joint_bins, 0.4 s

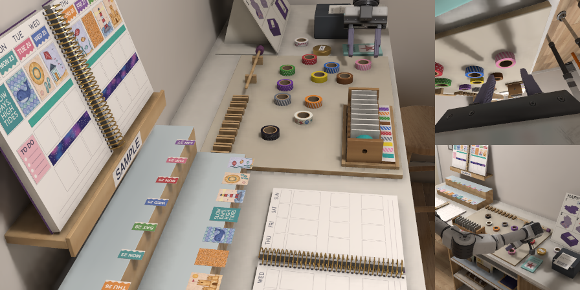R joints 87 79 -96 80 -59 94 -106, 623 -270 58, -10 66 -74, -99 -16 -1, 54. Torso joints 646. Camera 442 1105 647, 35 -77 -53, -93 -37 -8

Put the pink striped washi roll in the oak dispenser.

125 127 127 119 129 131 124 126 128
